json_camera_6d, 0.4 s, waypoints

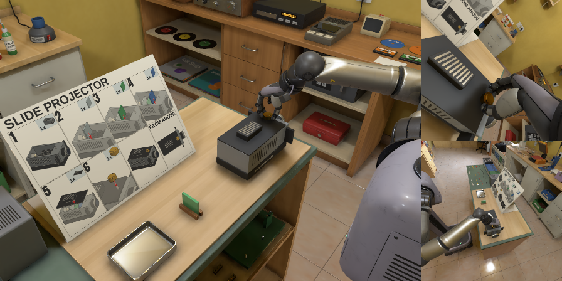R 162 -71 1005, 2 80 60, -69 -42 59, 19, tips 10 24 104, 20 57 105, 5 56 105, -8 36 47. Base. Camera 1483, 0 -79 -62
{"arm": {"position": [0.162, -0.071, 1.005], "rotation": [-0.720, 0.431, -0.543, -0.693, -0.421, 0.585], "gripper": 0.019, "thumb": [0.010, 0.024, 0.104], "index": [0.020, 0.057, 0.105], "middle": [0.005, 0.056, 0.105], "ring": [-0.008, 0.036, 0.047]}, "base": [0.000, 0.000, 0.000]}

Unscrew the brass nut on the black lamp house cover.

{"arm": {"position": [0.162, -0.073, 1.006], "rotation": [-0.542, 0.520, -0.660, -0.840, -0.330, 0.430], "gripper": 0.004, "thumb": [0.013, 0.034, 0.102], "index": [0.019, 0.051, 0.104], "middle": [0.005, 0.051, 0.103], "ring": [-0.008, 0.036, 0.047]}, "base": [0.000, 0.000, 0.000]}
